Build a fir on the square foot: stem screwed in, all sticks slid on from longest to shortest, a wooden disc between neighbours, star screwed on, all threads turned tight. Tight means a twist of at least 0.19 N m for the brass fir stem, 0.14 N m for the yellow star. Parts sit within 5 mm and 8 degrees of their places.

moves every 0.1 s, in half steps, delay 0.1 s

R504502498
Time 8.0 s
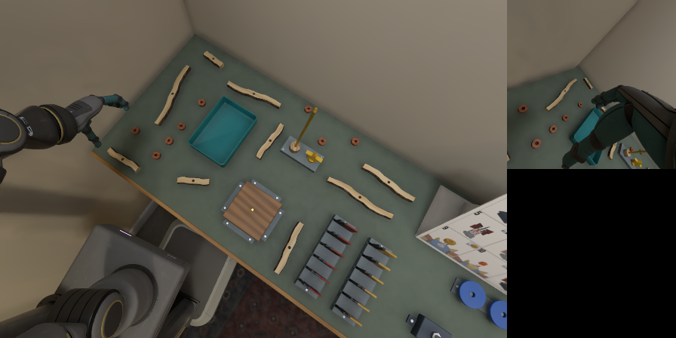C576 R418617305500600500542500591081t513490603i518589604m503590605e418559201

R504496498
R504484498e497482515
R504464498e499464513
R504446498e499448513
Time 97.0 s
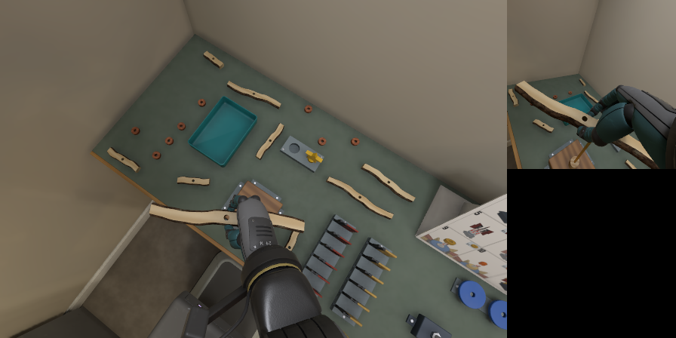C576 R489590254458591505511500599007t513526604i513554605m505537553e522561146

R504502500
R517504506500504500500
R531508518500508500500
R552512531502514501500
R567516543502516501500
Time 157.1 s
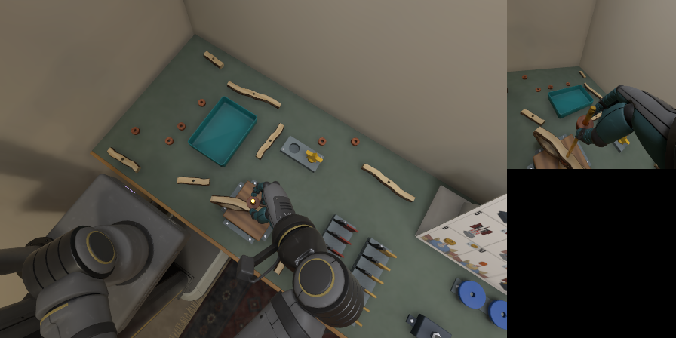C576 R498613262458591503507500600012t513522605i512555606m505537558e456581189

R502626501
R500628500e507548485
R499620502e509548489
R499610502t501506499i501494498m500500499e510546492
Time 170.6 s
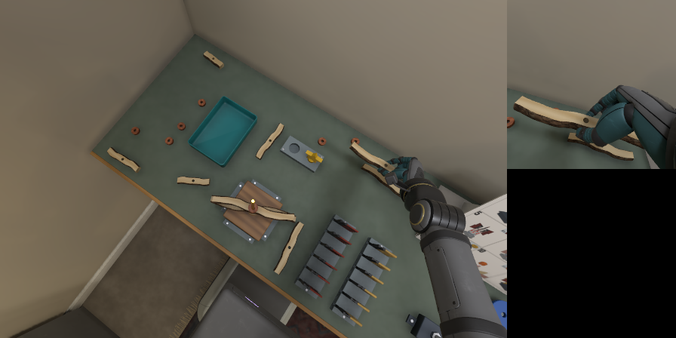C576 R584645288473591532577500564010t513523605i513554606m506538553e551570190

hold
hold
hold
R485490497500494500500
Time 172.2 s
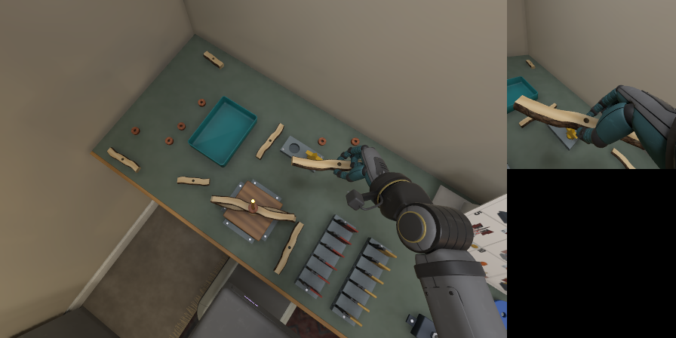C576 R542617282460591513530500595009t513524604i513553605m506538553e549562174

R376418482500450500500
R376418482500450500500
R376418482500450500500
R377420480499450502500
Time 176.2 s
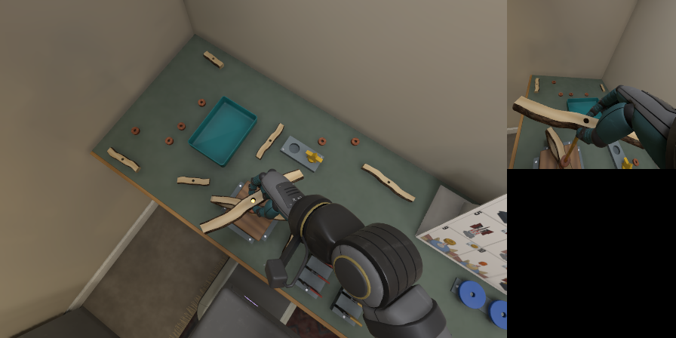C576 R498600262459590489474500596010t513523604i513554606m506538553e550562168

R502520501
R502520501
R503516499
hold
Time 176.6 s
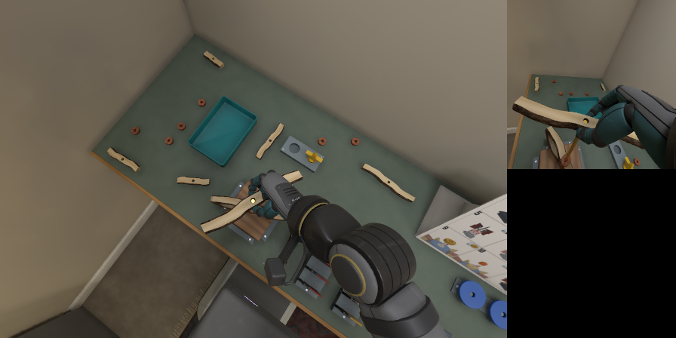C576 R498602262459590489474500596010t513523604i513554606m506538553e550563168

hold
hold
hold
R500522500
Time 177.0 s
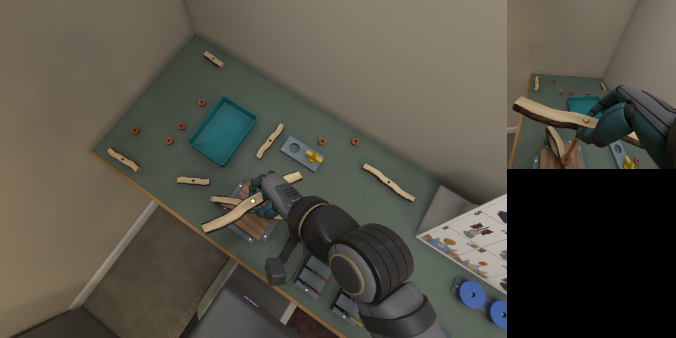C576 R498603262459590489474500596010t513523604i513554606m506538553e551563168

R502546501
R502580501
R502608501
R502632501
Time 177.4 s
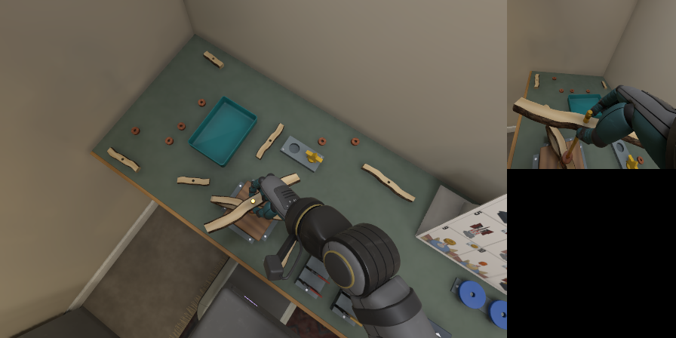C576 R498610262459590489474500596010t513523604i513554606m506538553e551564169

R501644498t501509498i501492498
R501642498t501511497i501491497
R501632498t501512496i502489496
R503610499t501514496i502488496
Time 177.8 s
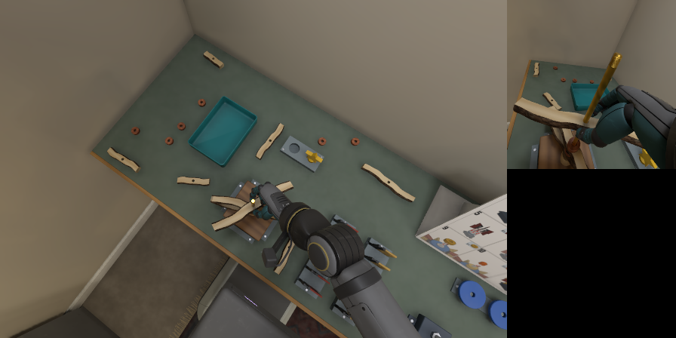C576 R498631262458590489474500596010t513523604i513553605m506538553e554567173

R503588499t501515495i502486495
R503562499t501516495m500500499
R502542501t501512497i502489497
R502524501t500504499i501496499m499500500
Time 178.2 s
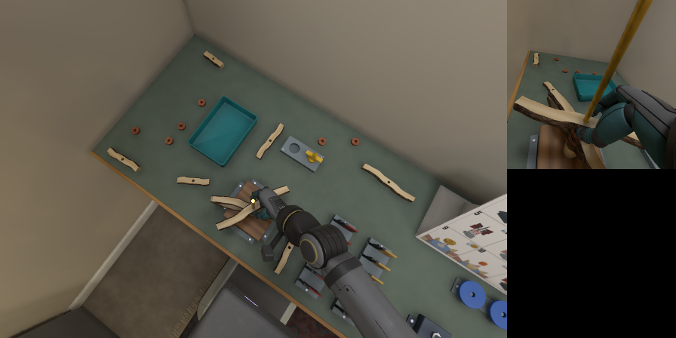C576 R498645262458590489474500596009t514524604i513553605m506538553e556571178

Rt500499500i501500500m500500501
Rt500498500i500501500
Rt500498500i500502500
Rt500498500i500503500
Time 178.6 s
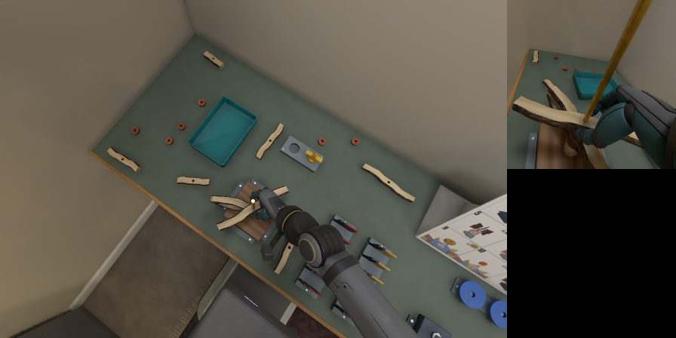C576 R498646262459590489474500596012t514521604i514554605m506538553e556571179

Rt500495500i500507500m500500501
Rt499492500i499510500m500499504
Rt499494500i499507500m500499506
Rm500499506
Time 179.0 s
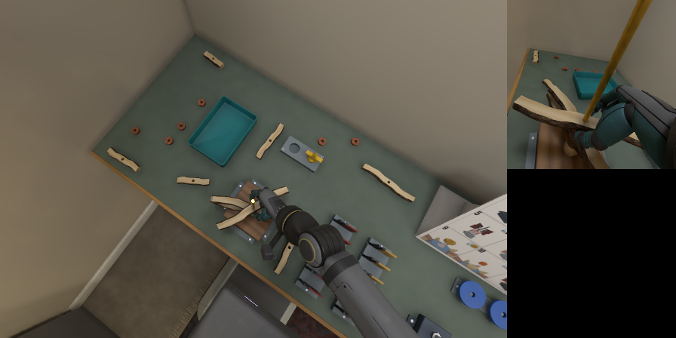C576 R498647262459590489474500596022t513516604i513562605m506537556e556571179

Ri500501500m500500505
hold
hold
hold
R512488503
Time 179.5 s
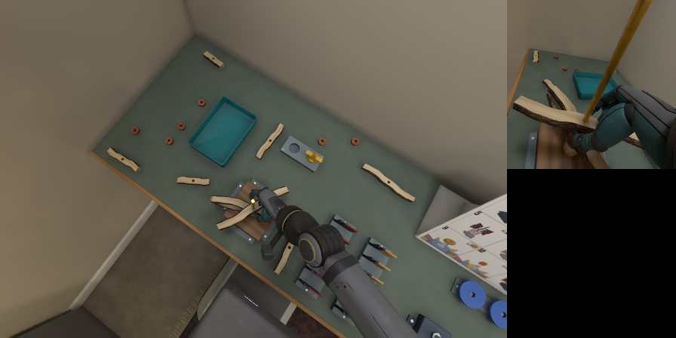C576 R498647262459590489474500596024t513514604i513564605m506537562e556571179

R526472507m500500501e509506479
R554458516e517516470
R580456523498502499500e521524471
R602468542500508500500
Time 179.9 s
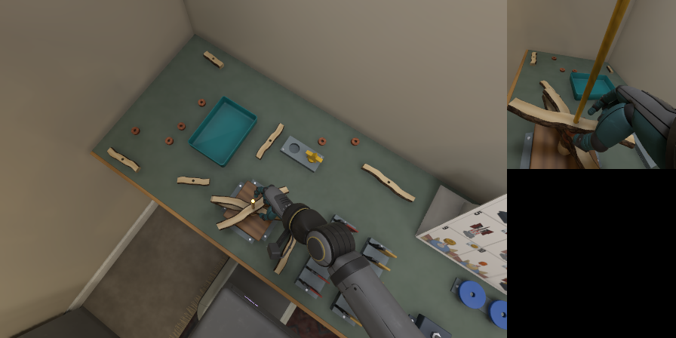C576 R503642264459590489474500596025t513514604i513564605m506537562e557572177

R611486557500516500500
R609514575500526500500
R602534585500532500500
R595548592501536498500
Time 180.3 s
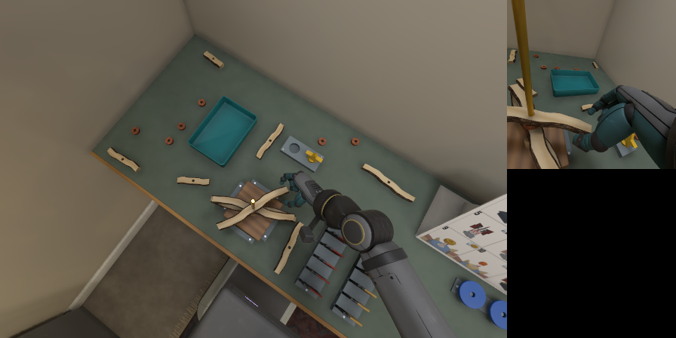C576 R519640273458590492482500598025t513514604i513564605m506537563e560577176

R594556594501538498500
R593560596501540498500
R593560596501542498500
R593560596501542498500
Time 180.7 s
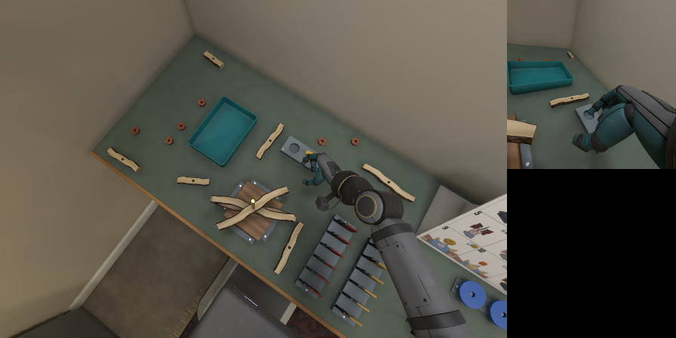C576 R533648287457590500502500600025t513514604i513564605m506537563e559582185

R591558595501540498500e482546572
R591558595501540498500e476552575
R590558593502540497500e472560577
R582554586502538497500
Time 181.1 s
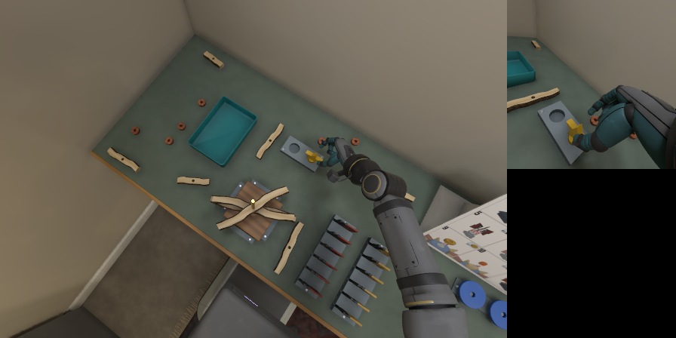C576 R548657302458590509523501597025t513514604i513564605m506537563e557589196

R572546577502532497500
R555536559501526498500
R538526541501518498500
R521516526501512498500
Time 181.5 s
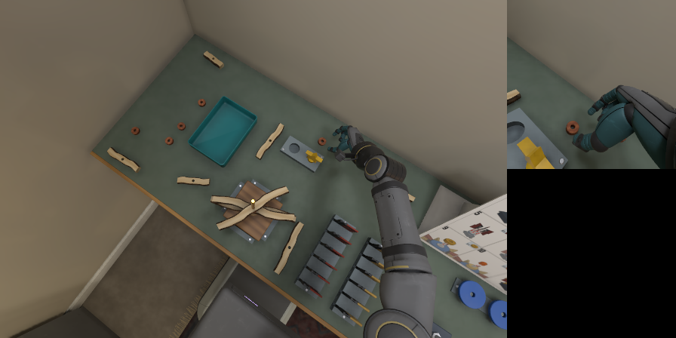C576 R558663313460590516538501592025t513514604i513564605m506537563e552599207

hold
hold
R502504501
hold
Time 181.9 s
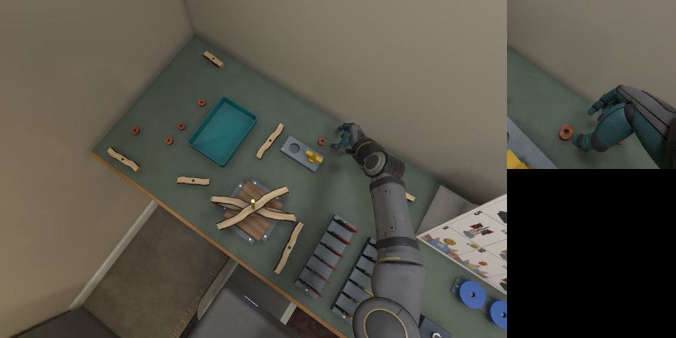C576 R560665316462591518542500591025t513514604i513564605m506537563e549602210

hold
R491520503
R481540507
R473558509
R470564509
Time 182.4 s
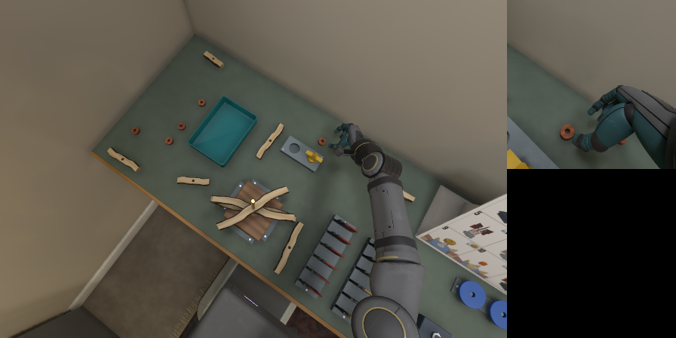C576 R559667316462591518542500591025t513514604i513564605m506537563e549603211

R476558508
R485550505
R492534502
hold
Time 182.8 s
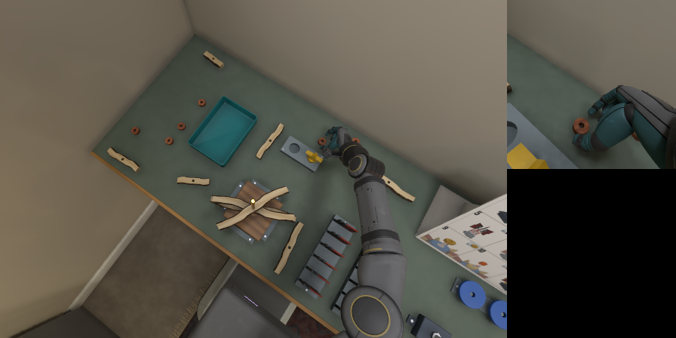C576 R555676318462591518542500591025t513514604i513564605m506537563e547608213

hold
R500504500t500503500i500497500
Rt500505500i500495500
Ri500495500
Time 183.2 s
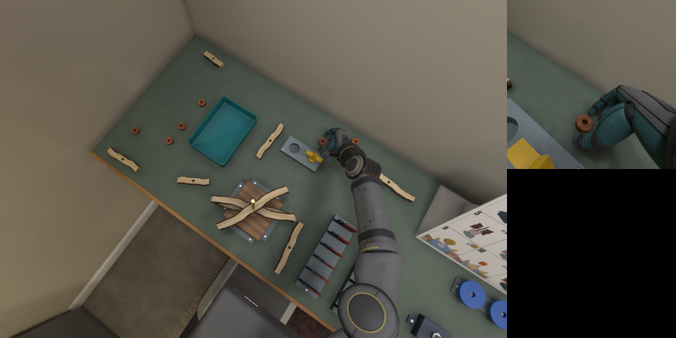C576 R555678318462591518542500591024t513514604i513564605m506537563e546609214

Ri500495500
Rt500504500i500494500
Ri500494500
Rt500504500i500494499
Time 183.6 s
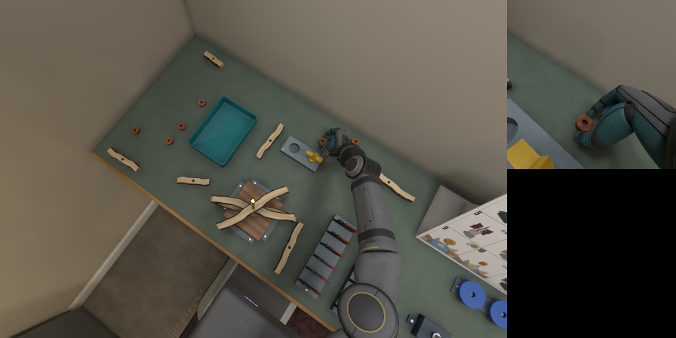C576 R555678318462591518542500591018t513518604i513559606m506537563e546609214

Rt499504500i500493499
Rt499504500i500494500
Rt499502500i500498500
Rt500503499i501497499m500500498
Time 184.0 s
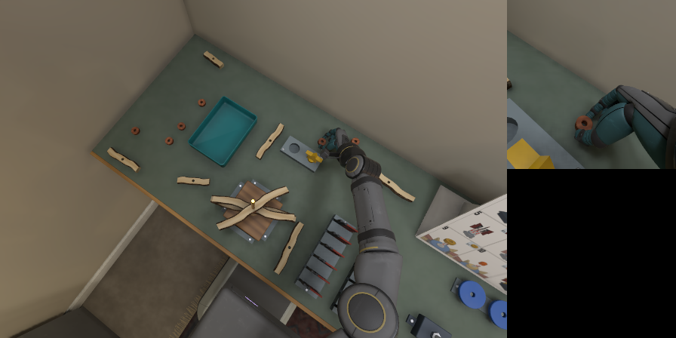C576 R555677318462591518542500591013t513520605i513554606m506537563e546609214

Rm500500497
Rt500506499i501494499
Rm500500497
hold
hold
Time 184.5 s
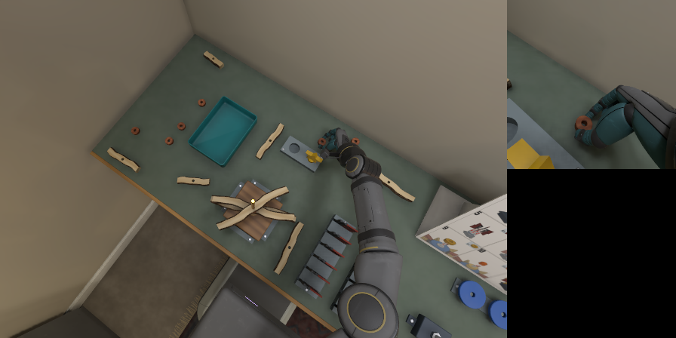C576 R555677318462591518542500591012t514520605i513554606m506537559e546609214

hold
R500484500
R498458499
R493424486500496500500
R487400465500492500500
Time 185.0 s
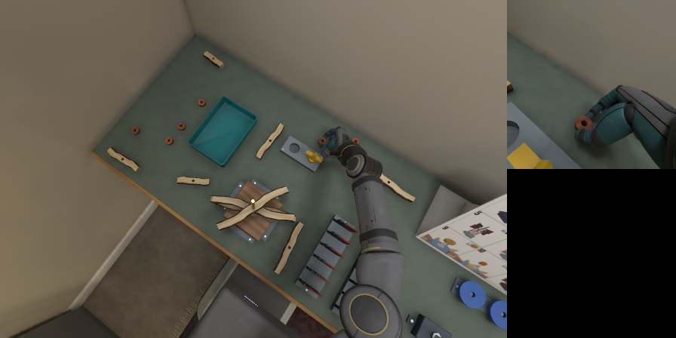C576 R555674318462591518542500591012t513521605i513554606m506537558e547608213

R475390439500488500500
R463392417500482500500e540384416
R449394405499478502500e533392407
R439396403497474501500e523404405
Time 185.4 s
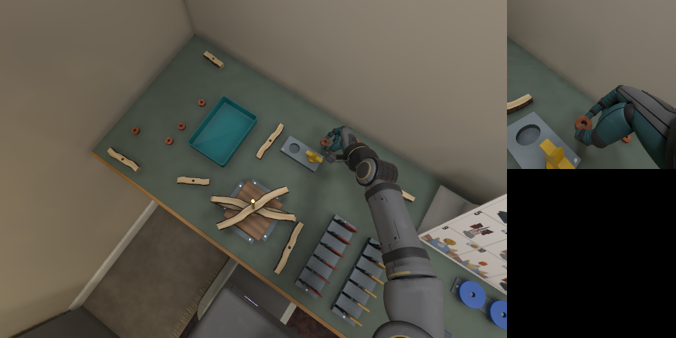C576 R551658309461591516536499593012t513521605i513554606m506537558e552592206

R428396408497470501500
R420396413497468501500
R416396420499466502500
R412394422499464502500
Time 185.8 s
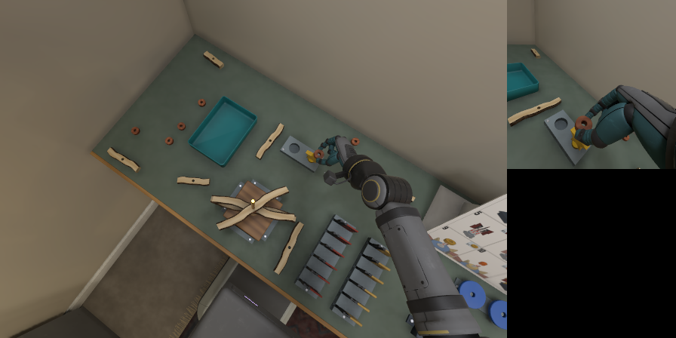C576 R540641295459591510522500598012t513521605i513554606m506537558e554578192

R411394424499464502500
R411394424499464502500
R411394424499464502500
R413394425499464502500
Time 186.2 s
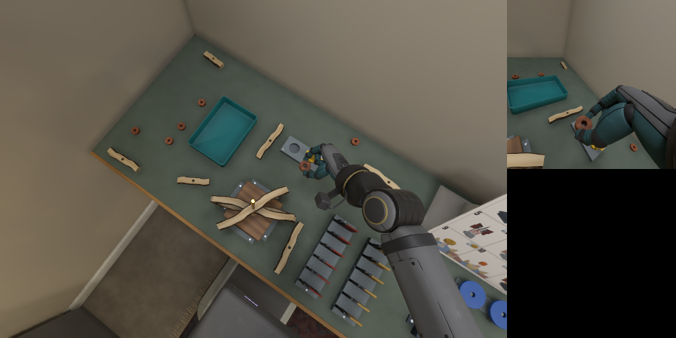C576 R527625284458591502504500600012t513521605i513554606m506537558e553569181

R412394427499466502500e490474449
R413396428500466500500
R418402431499468502500
R427412436499470502500
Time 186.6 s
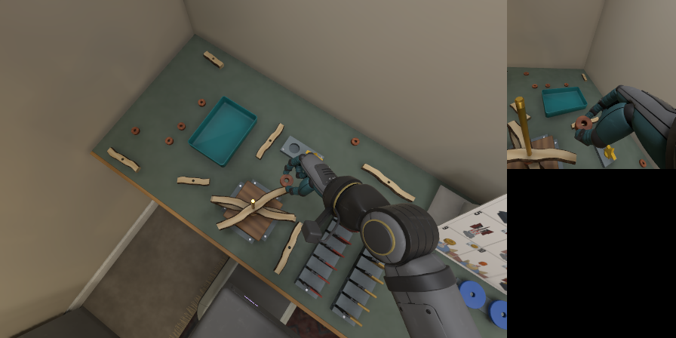C576 R513609272459591495487499599012t513521605i513554606m506537558e551564172

R443432452499476502500
R459452464499482502500
R475472479
hold
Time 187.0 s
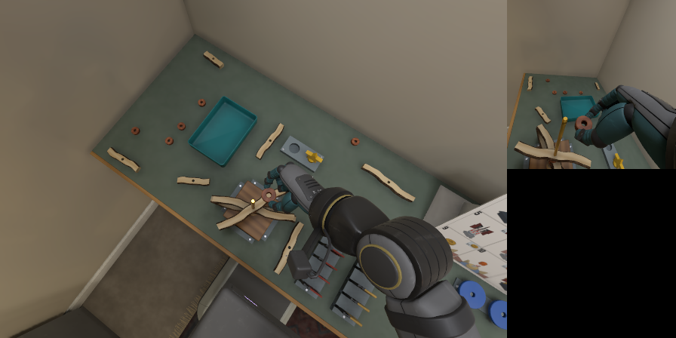C576 R504598265459591490475500597012t513521605i513554606m506537558e550562168

R498494496500498500500
hold
hold
R500502500
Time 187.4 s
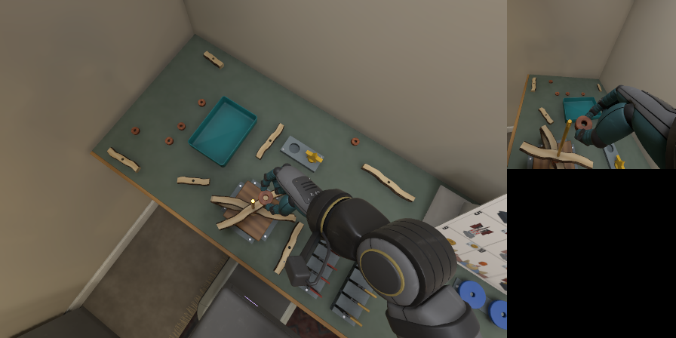C576 R504597264459591489474500596012t513521605i513554606m506537558e550562168

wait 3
R492502497
R482504495
R473504494
R470506495
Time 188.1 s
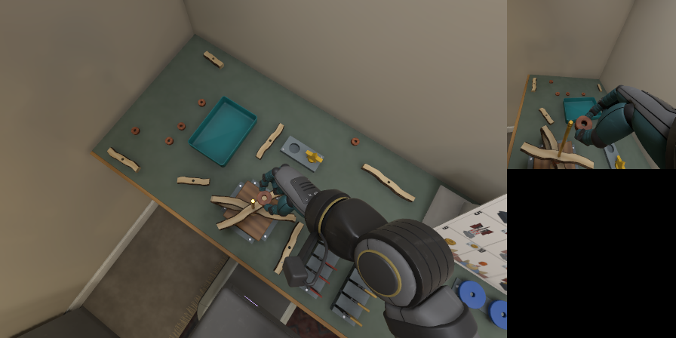C576 R502597263460591489474500596012t513521605i513554606m506537558e549561168

R476508496
R483510496
R492512497
R498514499
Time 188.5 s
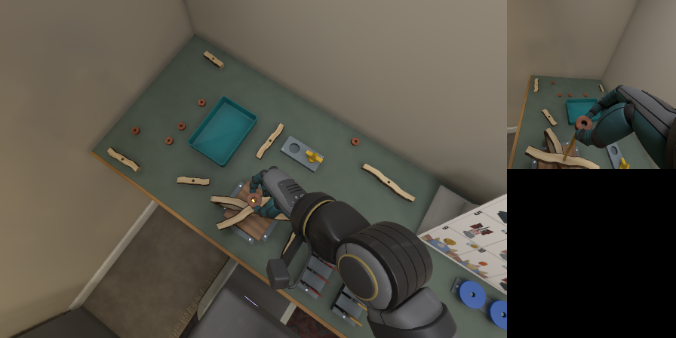C576 R498598263460591489474500596012t513521605i513554606m506537558e548560168

R500514500
R500514500
R500510500
hold
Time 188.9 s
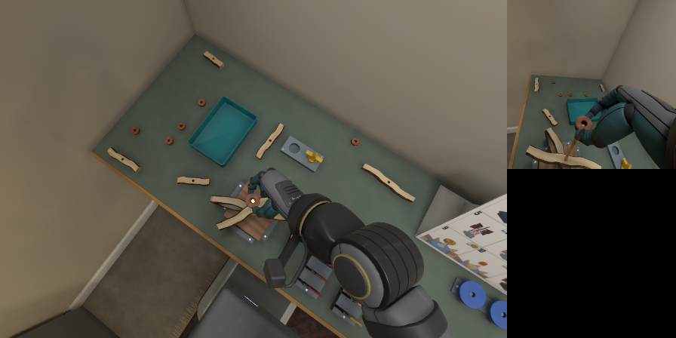C576 R498599263459591489474500596012t513521605i513554606m506537558e548560168

hold
hold
R502510501
R502516501
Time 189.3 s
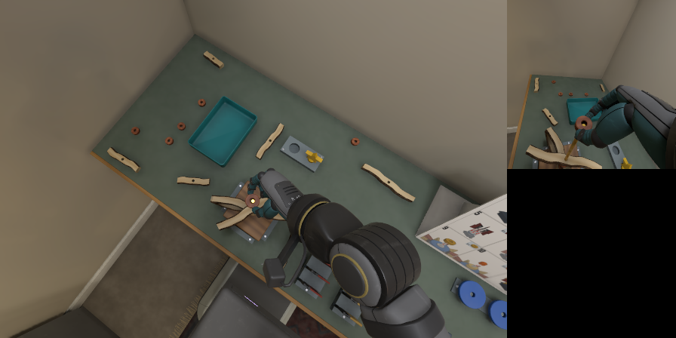C576 R498600263459591489474500596012t513521605i513554606m506537558e548561168

R502520501
R500520500
R501516498
hold
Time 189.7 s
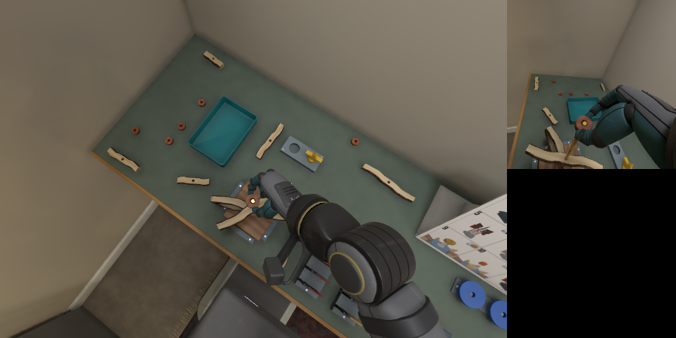C576 R498602263459591489474500596012t513521605i513554606m506537558e549561168

Rt501506499m500500499
hold
R502502501
hold
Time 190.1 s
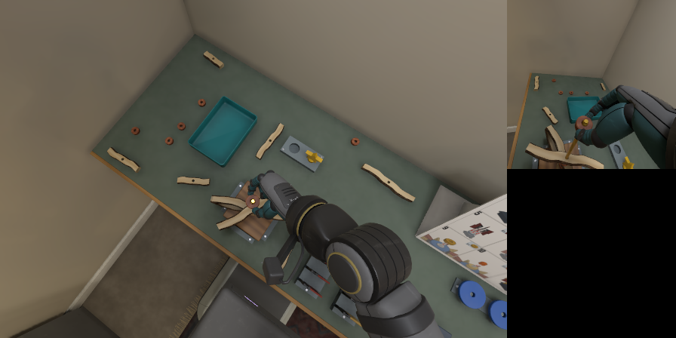C576 R498603262459591489474500596012t513521605i513553606m506537558e549561168

R502504501
R500522500
R500542500
R500572500
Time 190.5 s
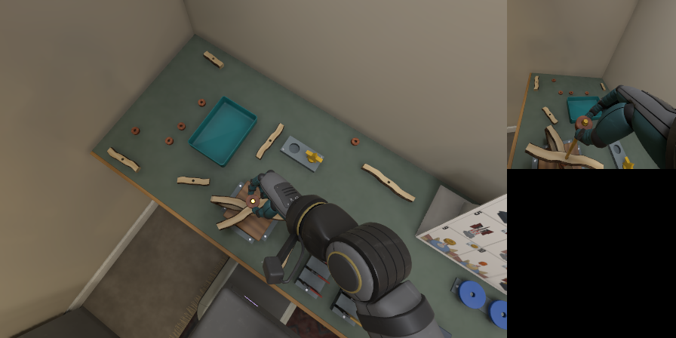C576 R498604263459591489474500596012t514521605i513553606m506537557e549561168

R502598501
R503620499
R503632499
R501630498
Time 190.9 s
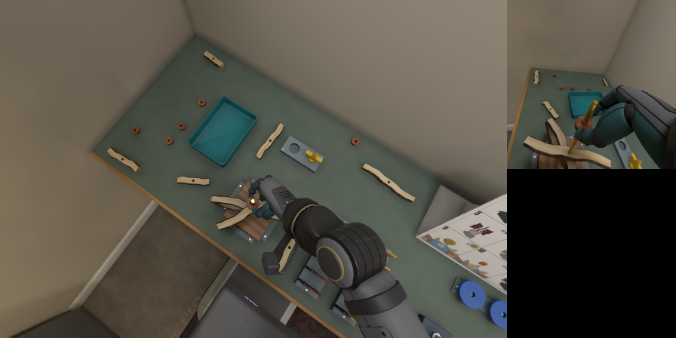C576 R498616263459591489474500596012t514521605i513553606m506537557e551563170

R501620498t501507499i500494498
R501600498i501493498m500500499
R500580500t501508498i501492497m500500498
R500556500t500509498
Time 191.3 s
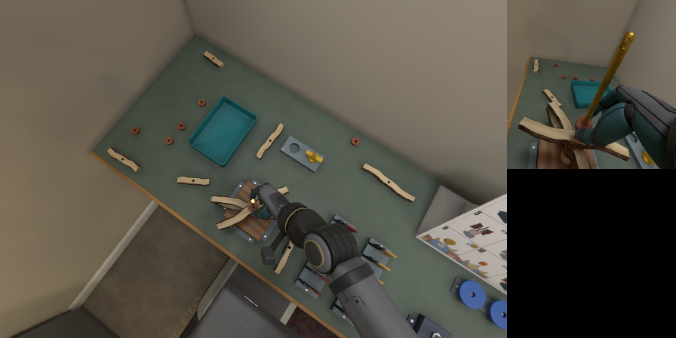C576 R498635263459591489473500596012t514521605i513553606m506537557e553567175

R500538500t500507498i501494498
Rt500502500i500498500m500500501
Rt500499500i500501500
Rt500498500i500501500
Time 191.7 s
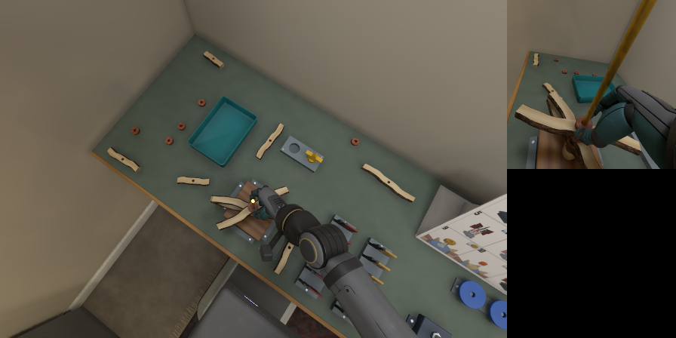C576 R498642263459591489473500596012t514521605i513554605m506537556e554569178

Rt500498500i500502500
Rt500498500i500502500
Rt500495500i500507500m500500501
Rt499493500i500510500m500500502
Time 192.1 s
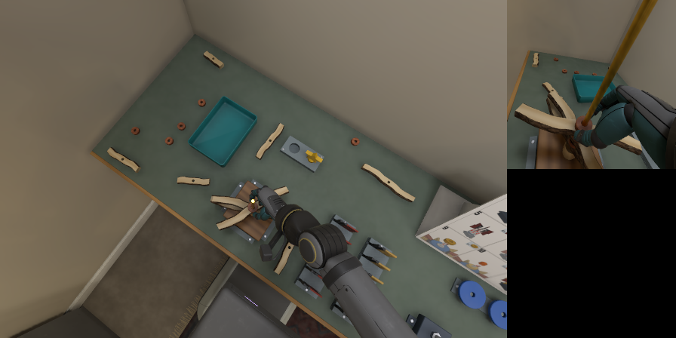C576 R498642263459591489474500596016t514518605i513556606m506537557e554569178

Rt499496500i500508500
Rm499500504
hold
Rm500500503
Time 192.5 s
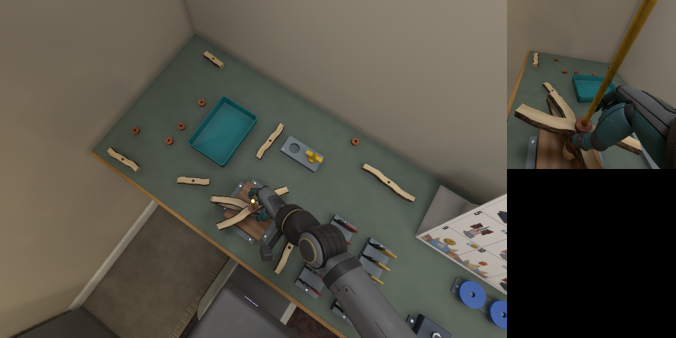C576 R498642263459591489474500596025t513513605i513565606m506537559e554569178

hold
hold
R511490502e506506490
R525476506t500501500
R553464513500502500500
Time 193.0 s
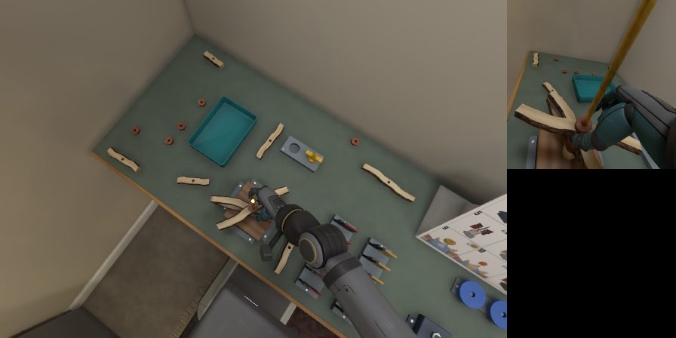C576 R498642263460591489474500596025t513513605i513565606m506537562e554569178

R582462520500506500500
R612482522500518500500
R629506521500530500500
R638526518500540500500
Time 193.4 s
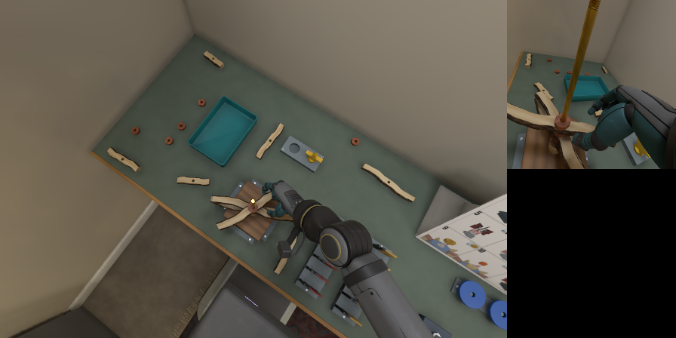C576 R508637265459591490476500597025t513514605i513565606m506537562e557571174

R641538517500544500500
R644544517500548500500
R644546517500548500500
R644546517500550500500
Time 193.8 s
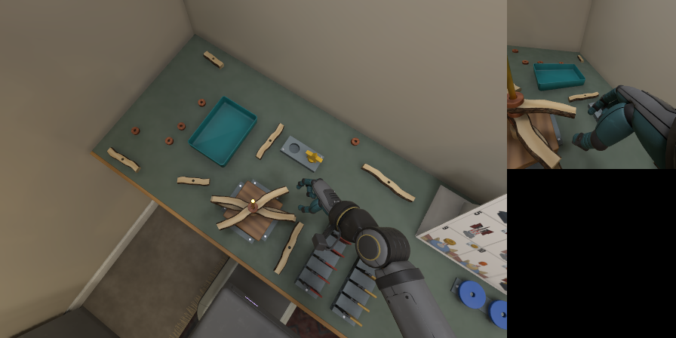C576 R529641268458591499498500600024t513514605i513565606m506537562e558573169

R644546517500548500500
R644544517501548498500
R644544517499548497500
R642546515499550497500
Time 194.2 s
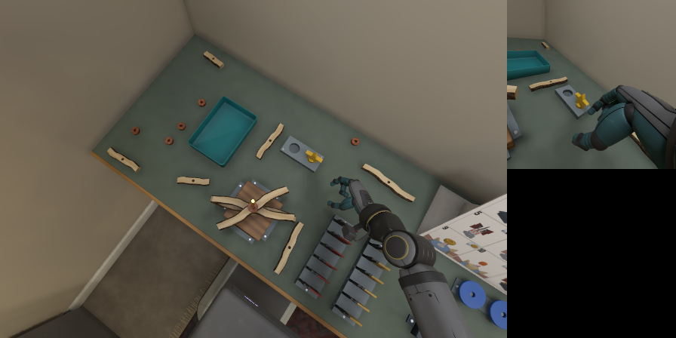C576 R551648271458590510524500597024t513514605i513565606m506537562e560576169

R641546517499550497500
R641544517501550498500
R641544517501548498500
R641544517501548498500
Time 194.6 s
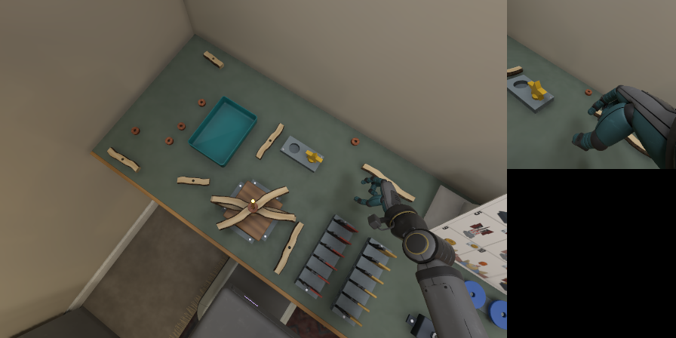C576 R574654274463591520548501588024t513514605i513565606m506537562e561578174

R638544518501548498500
R628542516501546498500
R612536515501540498500
R585528512499530497500
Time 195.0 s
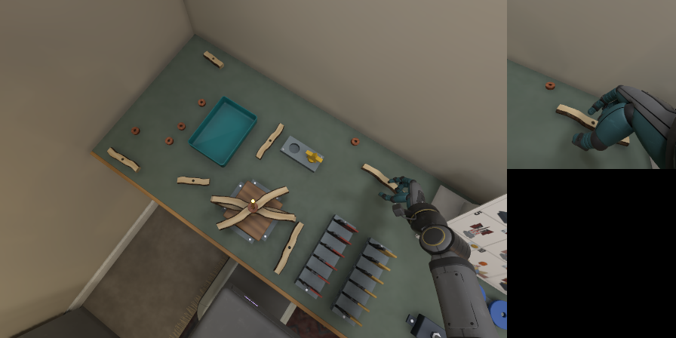C576 R595661277469590529568500573024t513514605i513565606m506537562e562584181

R560520510499522497500
R536512507
hold
R506504502500504500500
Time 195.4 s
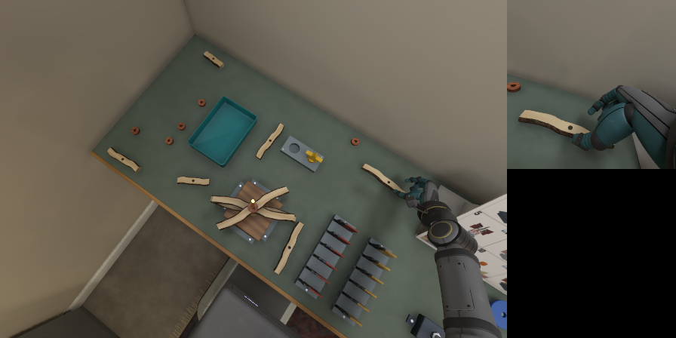C576 R607664278474591533578500563024t513514605i513565606m506537562e561589186

Re502502497
R500502500
R500502500
hold
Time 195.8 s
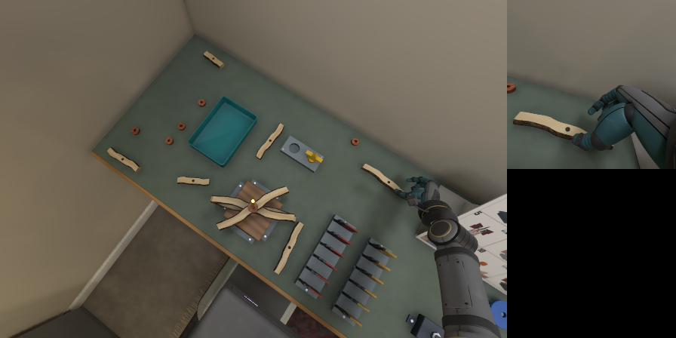C576 R608665279474591533579500562024t513514605i513565606m506537562e562589187

hold
hold
R496522507500496500500
R491540513500494500500
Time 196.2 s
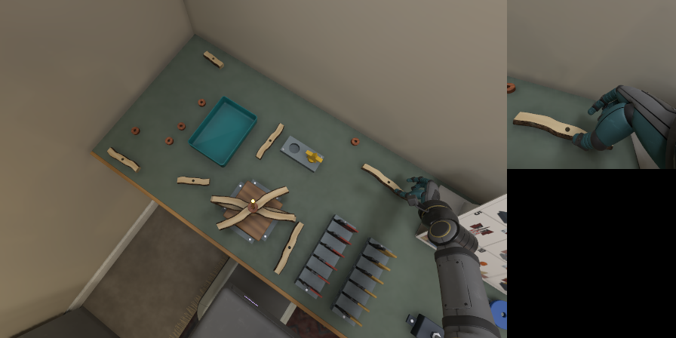C576 R608665279474591533579500562024t513514605i513565606m506537562e562590186

R485558519500492500500
R486564522500492500500
R486558517
R491548511500496500500
